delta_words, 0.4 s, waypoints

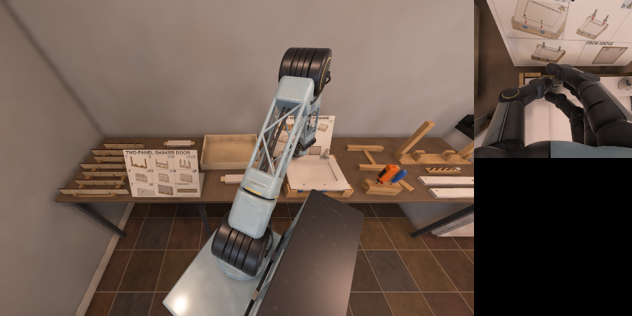R 384 806 813, 13 82 55, 99 -10 -8, 16, tips 0 -14 174, 30 -4 174, 0 26 180, -30 -6 171. Base. Head -56 47. Camera 934, 0 73 68, 100 0 0

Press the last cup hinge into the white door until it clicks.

R near 1 tipaway 1 open 17t500487501i500534503m500503498r500526507 B500500501 E501500
